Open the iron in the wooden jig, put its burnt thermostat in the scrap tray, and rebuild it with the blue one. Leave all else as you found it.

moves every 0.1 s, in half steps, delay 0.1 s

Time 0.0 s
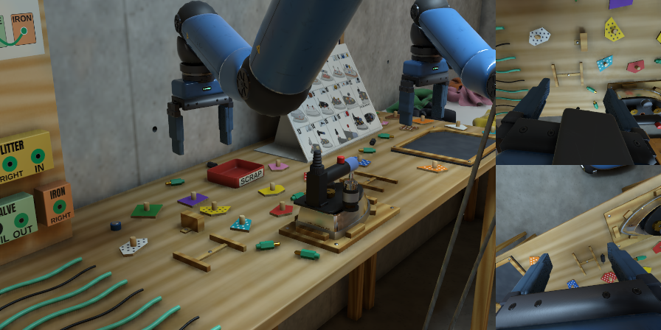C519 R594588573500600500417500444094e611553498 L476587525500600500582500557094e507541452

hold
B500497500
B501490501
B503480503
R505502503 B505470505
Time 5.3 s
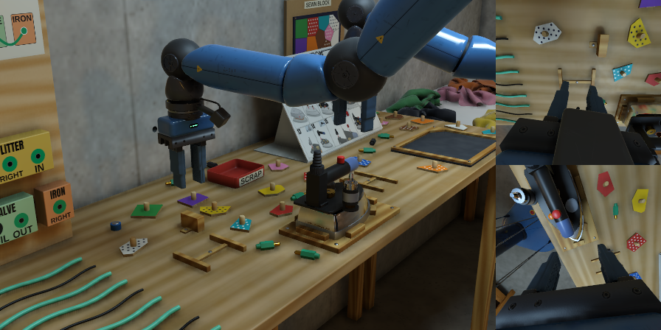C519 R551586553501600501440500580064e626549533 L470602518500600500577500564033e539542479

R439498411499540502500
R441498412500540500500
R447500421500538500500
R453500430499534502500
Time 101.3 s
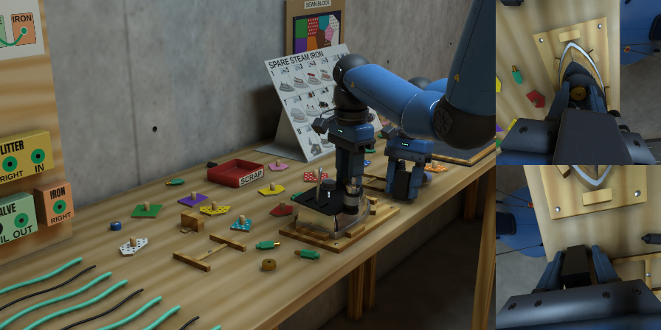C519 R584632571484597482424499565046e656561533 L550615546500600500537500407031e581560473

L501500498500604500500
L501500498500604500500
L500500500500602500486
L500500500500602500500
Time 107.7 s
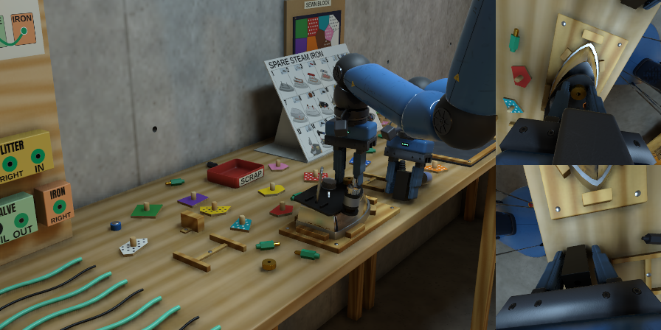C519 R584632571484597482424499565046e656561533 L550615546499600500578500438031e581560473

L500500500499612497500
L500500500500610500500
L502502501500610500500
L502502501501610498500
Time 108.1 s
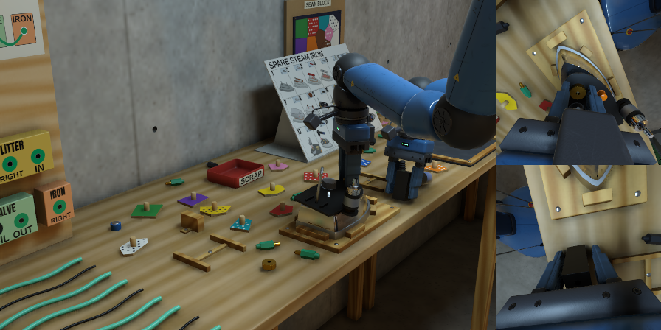C519 R584632571484597482424499565046e656561533 L550614546500600500506500400031e581560473

L502500501501610498486
L500500500500610500500
L500500500500594500500
L501500498500518500500
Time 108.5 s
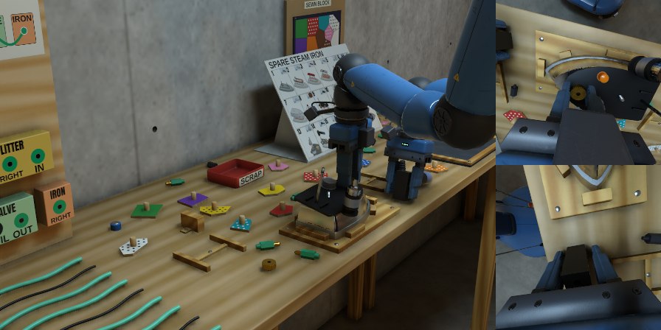C519 R584632571484597482424499565046e656561533 L550615546500600500431500428024e581560473

L500498500500436500500
L500498500500398500500
L500498500500390500492
L500498500500388500500
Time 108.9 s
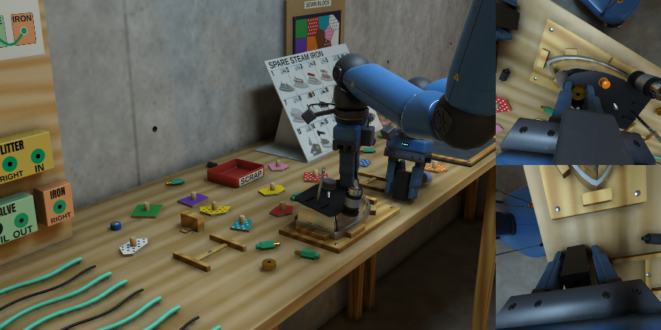C519 R584632571484597482424499565046e656561533 L550615546500600500470500405024e581560473

L500498500500388500500
L500498500499390502500
L500498500499390502500
L500498500500390500500
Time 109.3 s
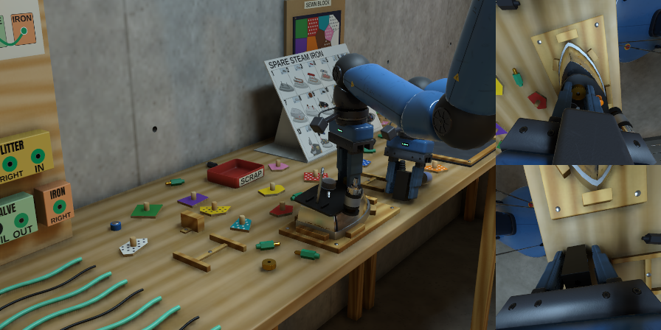C519 R584632571484597482424499565046e656561533 L550615546500600500551500414024e581560473

L500498500500390500500
L500498500499390502500
L500498500499388502500
L500498500500390500500
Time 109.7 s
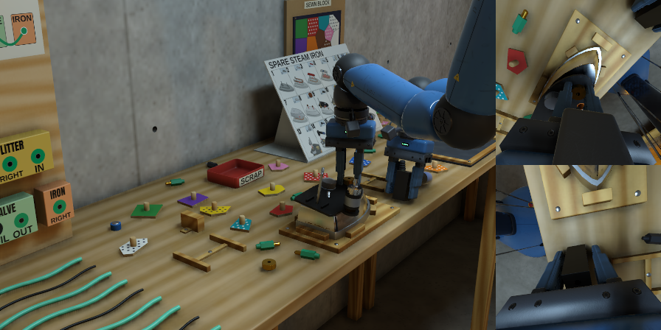C519 R584632571484597482424499565046e656561533 L550615546500600500598500480024e581560473

L500498500500390500500
L499498502499390502500
L499500502499390502500
L499500502501390503500
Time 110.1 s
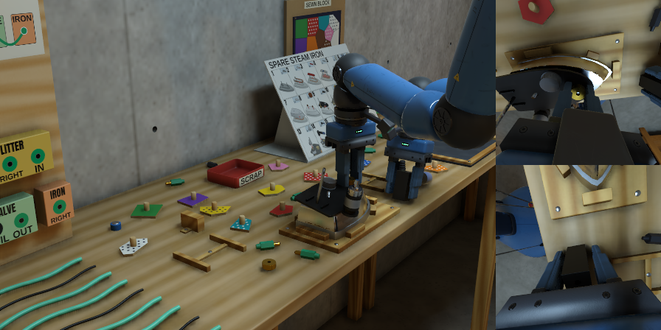C519 R584632571484597482424499565046e656561533 L550615546500600500580500560024e581560473

L499500502501390503500
L500500500499390502500
L498500499500390500500
L498500499500390500500
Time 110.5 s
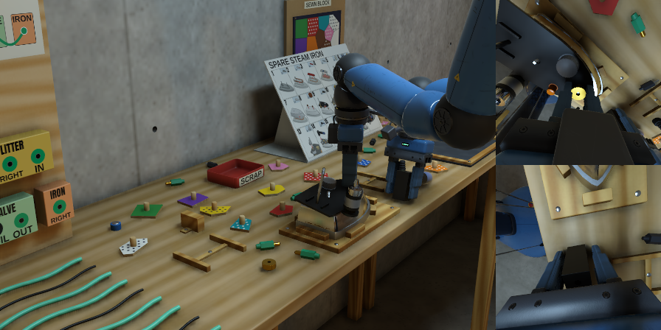C519 R584632571484597482424499565046e656561533 L550614546500600500510500600024e581560473

L498500499499390502500
L498500499499388502500
L498500499500388500500
L498500499500390500500
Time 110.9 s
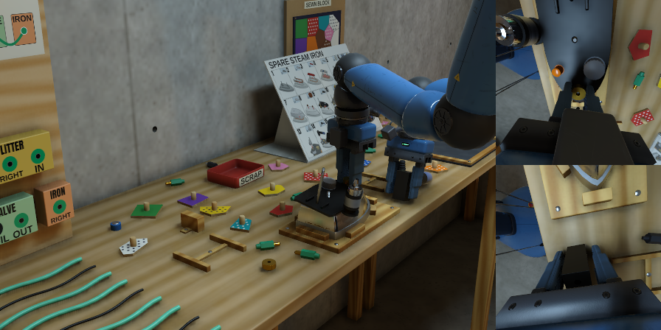C519 R584632571484597482424499565046e656561533 L550614546500600500432500574024e581560473

L498500499499390502500
L498500499499390502500
L498500499500398500510
L498500499500436500507
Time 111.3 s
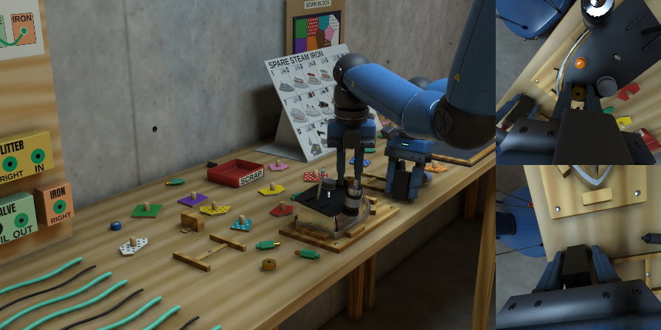C519 R584632571484597482424499565046e656561533 L550614546500600500400500500024e581560473

L500500500499478502500
hold
L498500499500500500500
L498500499
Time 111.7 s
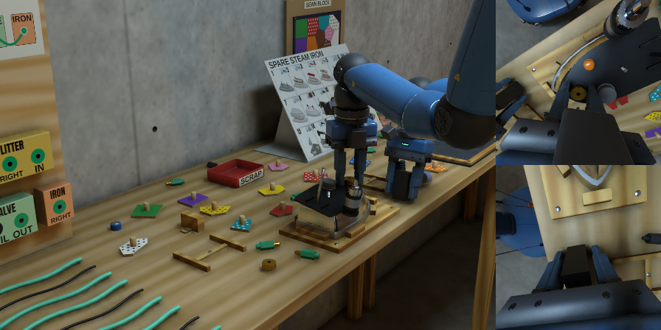C519 R584632571484597482424499565046e656561533 L550614546500600500402500481030e581560473

hold
hold
L500500500500542500500
L500500500500584500500
L500500500498600499500
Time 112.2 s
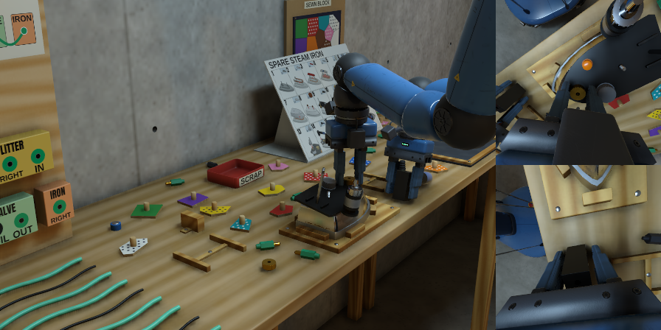C519 R584632571484597482424499565046e656561533 L550614546500600500400500493031e581560473

L502500501498600499500
L502500501501600498500
L502500501501600498500
L500502500501600498500
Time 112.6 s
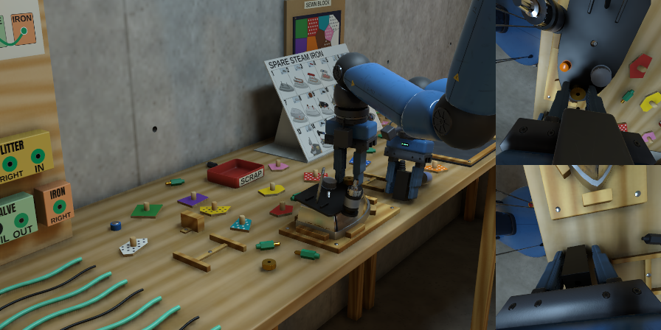C519 R584632571484597482424499564046e656561533 L550614546500600500423500564031e581560473

L499502502501600498500
L500500500500600500500
L502500501500600500500
L502502501498602499500
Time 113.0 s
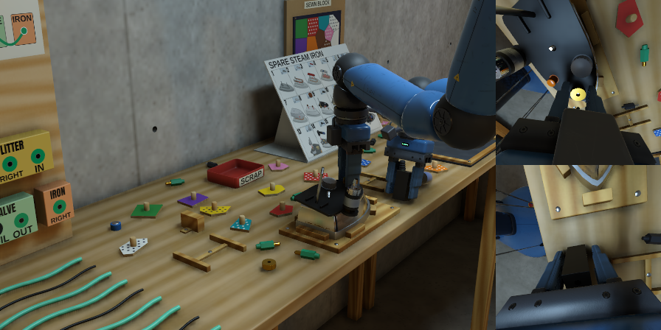C519 R584632571484597482424499565046e656561533 L550614546500600500488500599030e581560473

L502500501498600499500
L502500501501600498500
L500500500501600498500
L498500499500600500500
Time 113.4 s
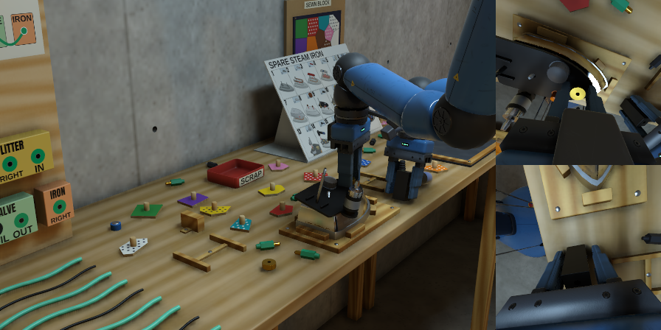C519 R584632571484597482424499565046e656561533 L550614546500600500560500580031e581560473

L500498500500600500500
L500500500500600500500
L499500502501600498500
L501502503501600498500
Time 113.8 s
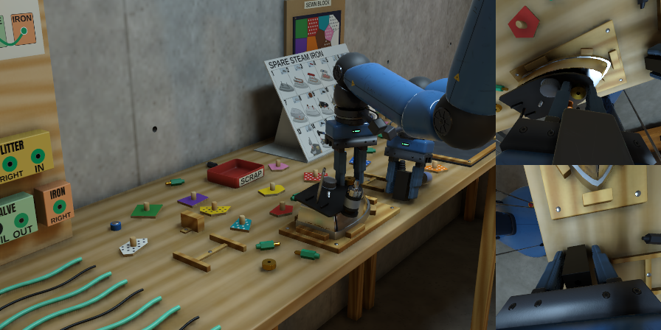C519 R584632571484597482424499565046e656561533 L550614546500600500599500516031e581560473

L501500503500600500486
L502500501500600500500
L500500500500586500500
L500500500500512500500
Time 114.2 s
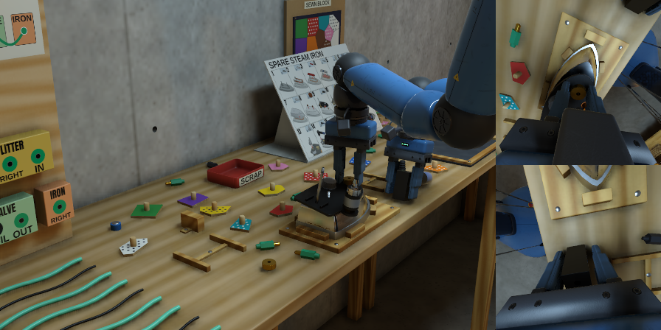C519 R584632571484597482424499565046e656561533 L550614546500600500583500444031e581560473

L502502501500434500500
L500502500500396500500
L500502500500390500500
L500502500500388500493
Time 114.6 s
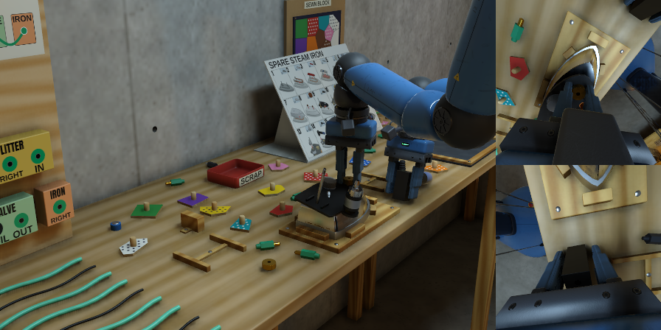C519 R584632571484597482424499565046e656561533 L550614546500600500595500469022e581560473

L500502500500388500504
L500502500500388500500
L500502500500388500500
L500502500500388500500
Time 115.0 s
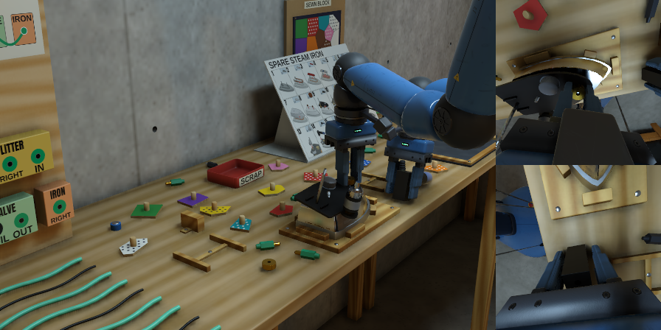C519 R584632571484597482424499565046e656561533 L550614546500600500587500550022e581560473

L500502500499388502500
L500502500499388502500
L500502500500388500500
L500502500500390500500
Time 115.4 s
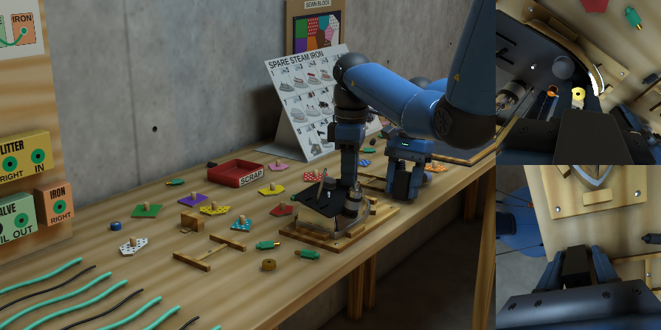C519 R584632571484597482424499565046e656561533 L550614546500600500520500598022e581560473

L498502499499390502500
L500502500500390500500
L500502500500388500500
L500502500500390500500
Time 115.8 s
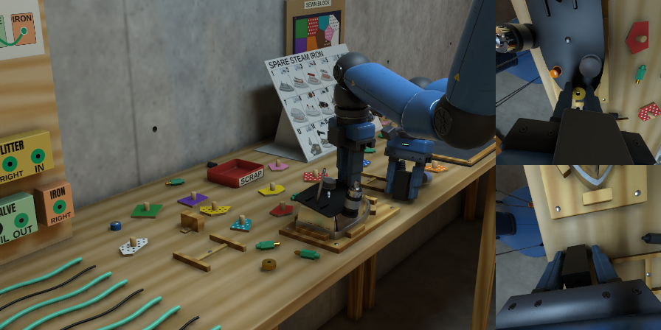C519 R584632571484597482424499565046e656561533 L550614546500600500441500581022e581560473

L500500500498390499500
L498500499499390502500
L498500499499396502500
L501498498500436500500
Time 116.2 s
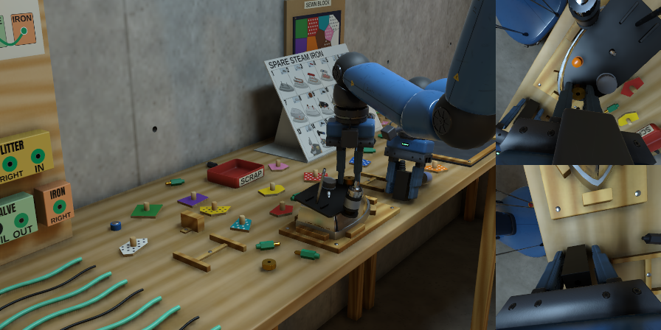C519 R584632571484597482424499565046e656561533 L550614546500600500401500510022e581560473

L500496500500478500500
L500496500500496500500
L500498500
hold
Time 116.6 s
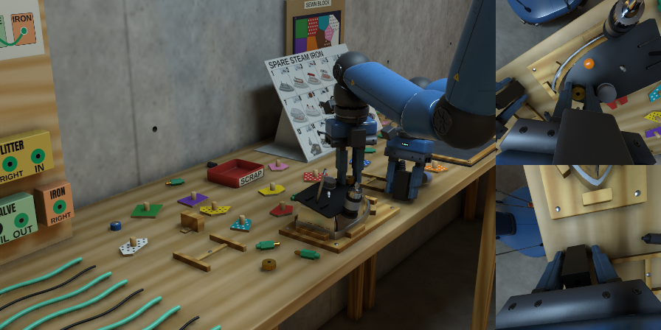C519 R584632571484597482424499565046e656561533 L550614546500600500402500481022e581560473

hold
L500488500
L498476499
L494464494500506500500
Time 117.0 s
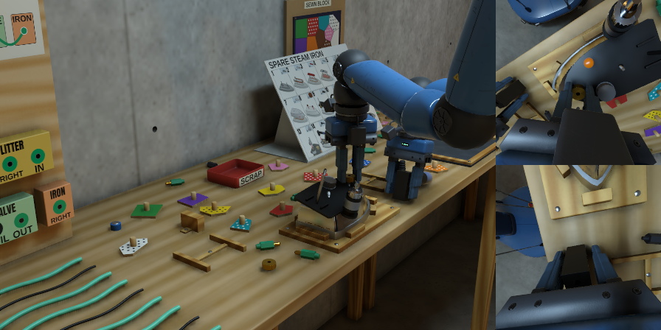C519 R584632571484597482424499565046e656561533 L550612546500600500402500481022e581560473

L487454487500516500500
L472456474500536500500
L456462458498554499500
L440472443498572499500
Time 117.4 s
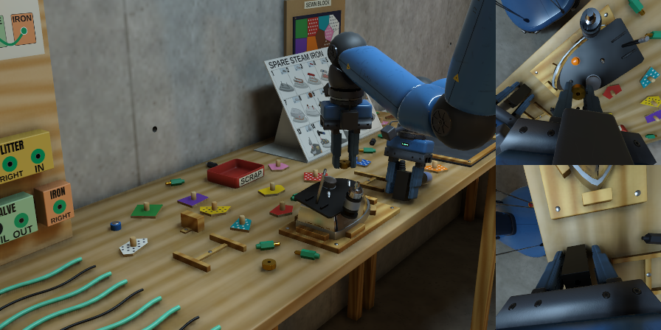C519 R584632571484597482424499565046e656561533 L545603542500600500400500501022e580560472

L429482433500586500500
L424486430500592500500
L424486430500592500500
L428494428500592500500
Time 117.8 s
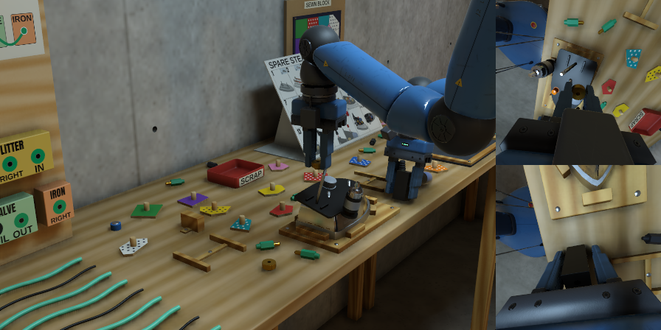C519 R584632571484597482424499565046e656561533 L530599528500600500421500561022e578561468

L434504427500594500500
L445520424499594502500
L454536421499592502500
L460548420500592500500
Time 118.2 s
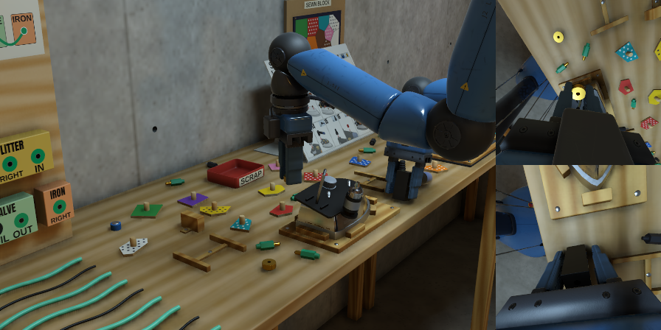C519 R584632571484597482424499565046e656561533 L516601511500600500479500598022e576562463

L463552419500594500500
L464554418500594500500
L465556419499592502500
L468558423499588502500
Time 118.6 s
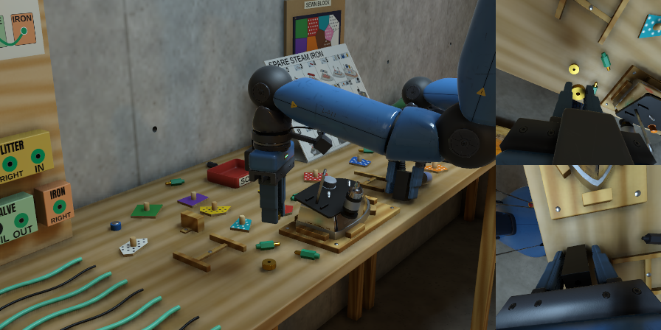C519 R584632571484597482424499565046e656561533 L507613493501600500547499588022e577562458

L470558429500580500500
L476558446500562500500
L485558466499542502500
L492552483499522502500
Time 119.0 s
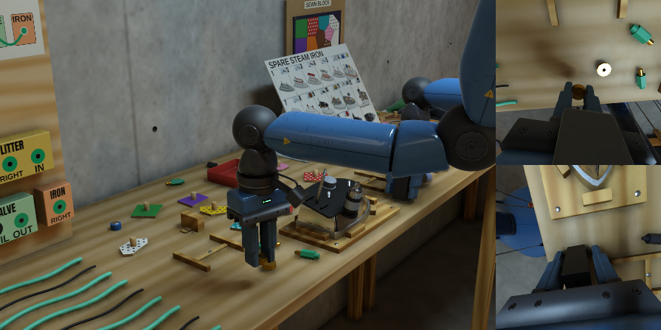C519 R584632571484597482424499565046e656561533 L502626480501600500585499552022e577563455

L496542495500508500500
L500526500
L502512501502500501520
L502504501
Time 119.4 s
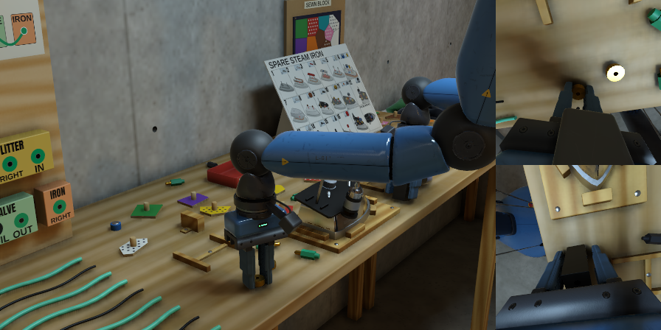C519 R584632571484597482424499565046e656561533 L501634478501600500589500547022e575562455

hold
L500500500
hold
hold
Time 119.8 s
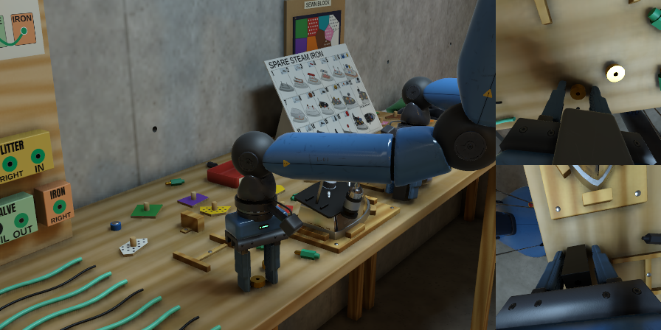C519 R584632571484597482424499565046e656561533 L501634478500600500588500547042e576562455

hold
hold
L501488498
L502476501500502500500
L506460506500506500500
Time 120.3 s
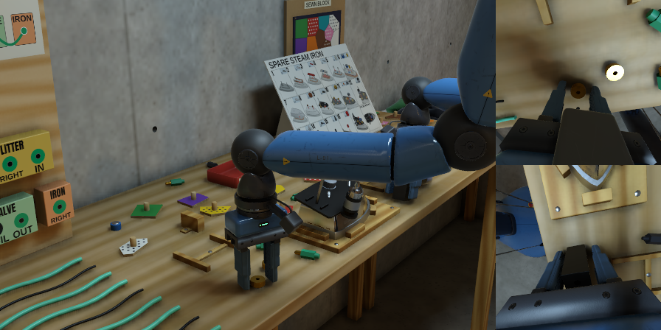C519 R584632571484597482424499565046e656561533 L501632478500600500589500546042e576562455

L510448514500514500500
L522448532500530500500
L535452552500546500528
L547460570500562500500
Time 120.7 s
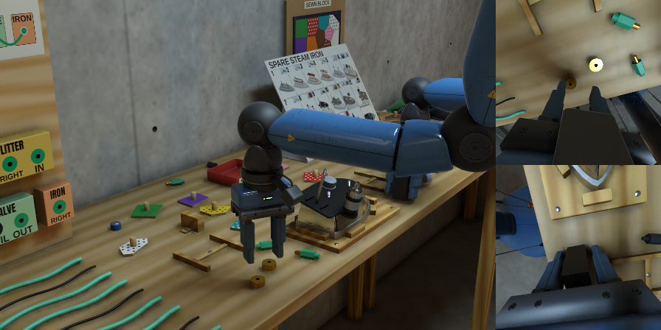C519 R584632571484597482424499565046e656561533 L504622484500600500595500531042e578563455

L556466581500574500500
L558468585500576500500
L557468584498576499500
L553472579499572497500
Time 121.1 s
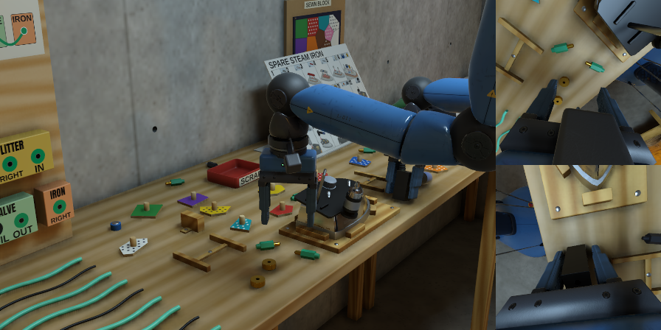C519 R584632571484597482424499565046e656561533 L517614501499600499597501476070e582563456

L545476569501564498500
L533482551503546499500
L522488532501528498500
L510494514501514498500
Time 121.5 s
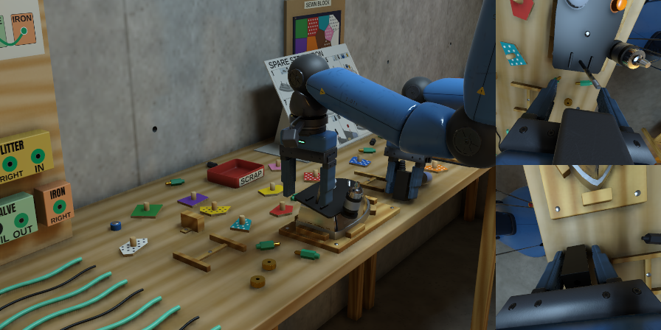C519 R584632571484597482424499565046e656561533 L526609514500600500579500439070e582563459

L502498504
hold
hold
hold
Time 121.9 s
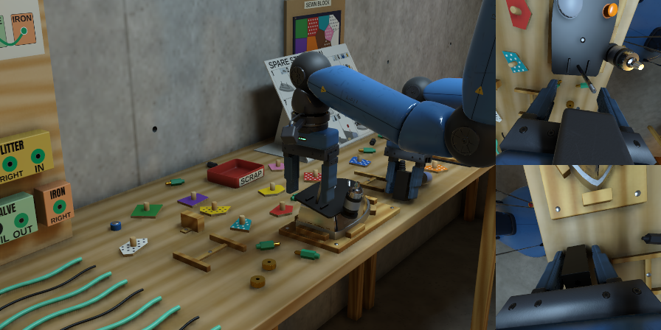C519 R584632571484597482424499565046e656561533 L526609515500600500577500436070e582563459

L504502508500500500494
L510504517
L515506524
L514506529
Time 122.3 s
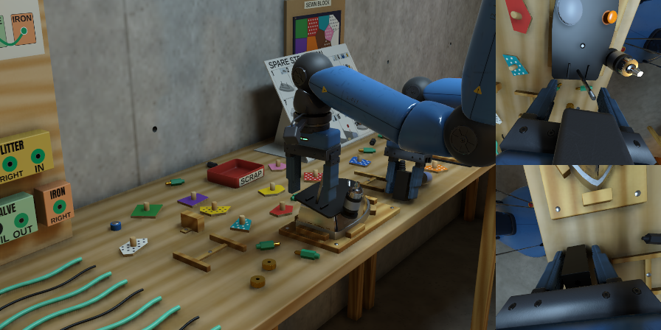C519 R584632571484597482424499565046e656561533 L528609518500600500577500436066e581563460

L514506526
L511504519
L508502510
hold
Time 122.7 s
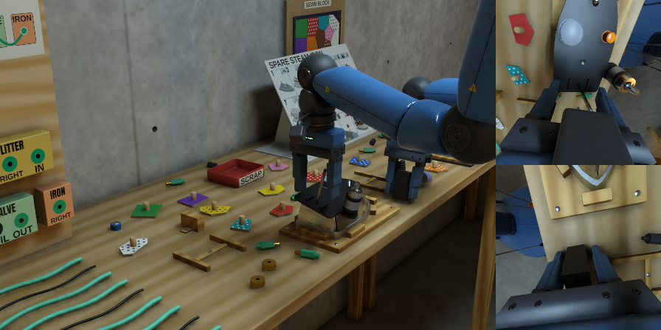C519 R584632571484597482424499565046e656561533 L531611523500600500577500436064e581562462

hold
L498500499500500500460
L498500499500500500460
L500500500500500500460
hold
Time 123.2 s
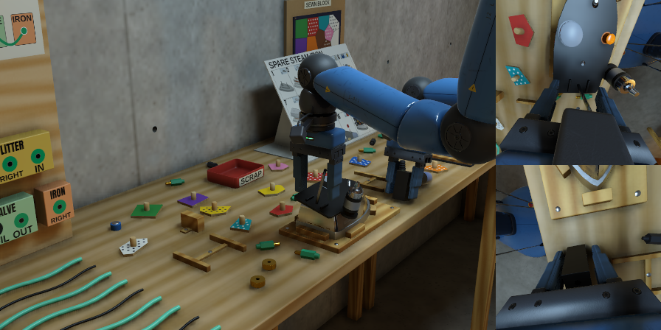C519 R584632571484597482424499565046e656561533 L531611523500600500577500436064e581562462

L500498500500500500460
L500498500500500500460
L500500500500500500471
hold
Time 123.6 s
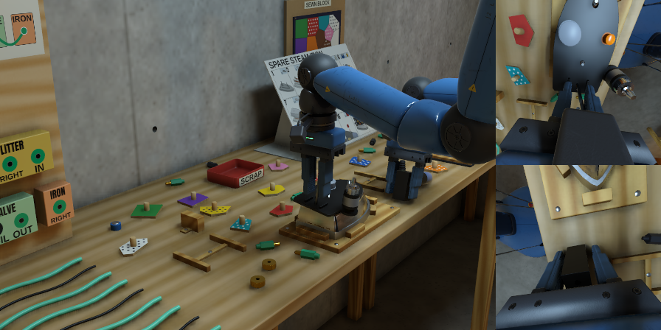C519 R584632571484597482424499565046e656561533 L531611523500600500577500436024e581562462

hold
hold
hold
hold
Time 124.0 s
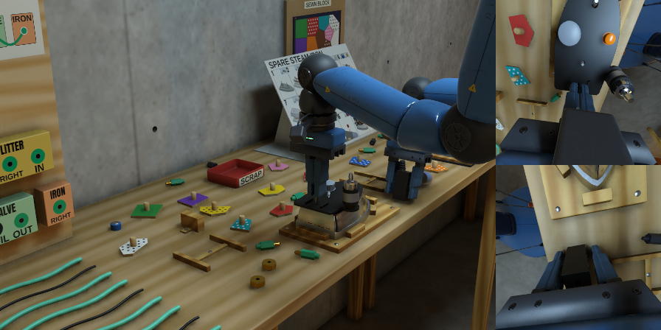C519 R584632571484597482424499565046e656561533 L531611523500600500577500436005e581562462

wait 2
L500488500
L500474500
L496456499
L489442495500500500500
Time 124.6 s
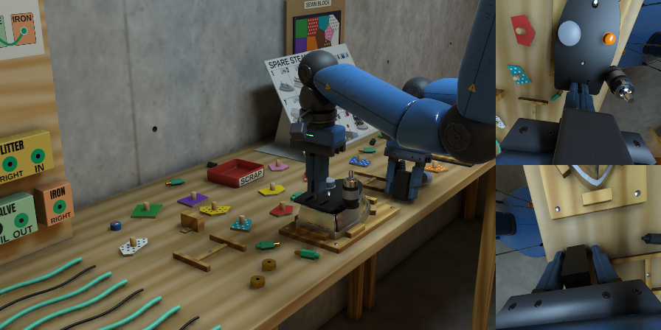C519 R584632571484597482424500565046e656561533 L531608523500600500577500436005e581562462

L468444486
L446456480
L422470472
L405482465
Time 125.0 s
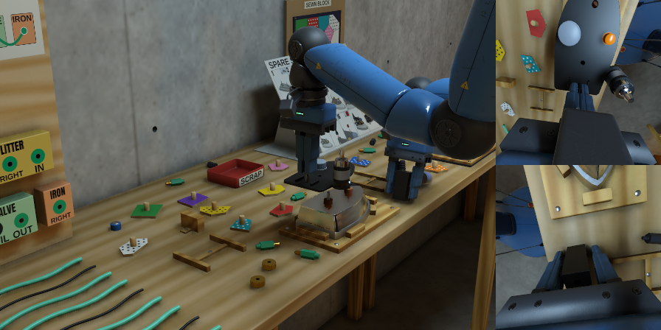C519 R584632571484597482424499565046e656561533 L524598520500600500576500436005e576561465

L400490462499500502500
L400498462
L405514462
L409528463
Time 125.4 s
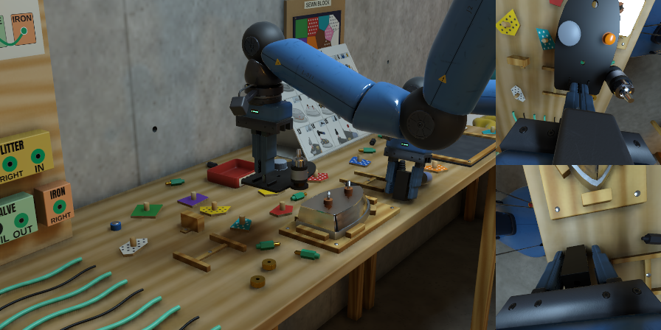C519 R584632571484597482424499565046e656561533 L502596513499600499576500436005e565558468

L411542467
L411550467499500502500
L416554468
L422556469
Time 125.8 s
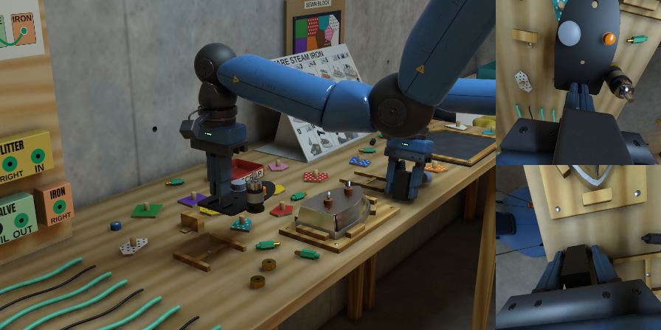C519 R584632571484597482424499565046e656561533 L482605505499600498576500435005e553554469

L439558476500500500500
L458560484
L478554493
L494544498
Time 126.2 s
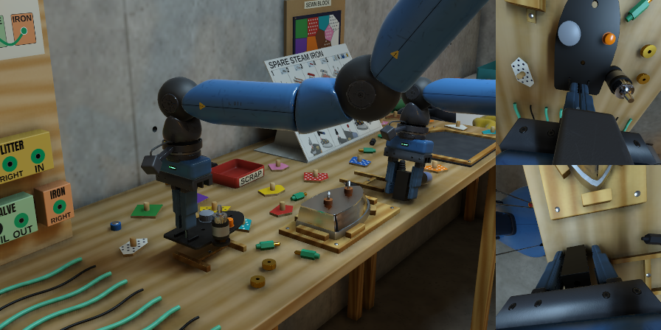C519 R584632571484597482424499565046e656561533 L468618500499600498576500435005e542547470

L502526501
L502514501500500500525
hold
L502500501
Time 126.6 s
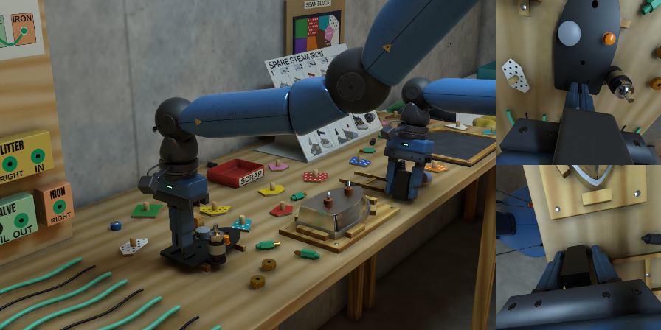C519 R584632571484597482424499565046e656561533 L467625499498600498576500435005e539545471

hold
hold
hold
hold
